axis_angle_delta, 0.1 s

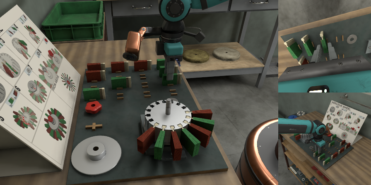R 670 -20 52, 0 0 -100, -12 99 0, 22. Camera 755 647 441, 2 -82 -57, -100 -1 -1

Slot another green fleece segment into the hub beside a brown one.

position: 0.1 0.0 -0.8; rotation: 0.09 -0.97 0.22 0.1
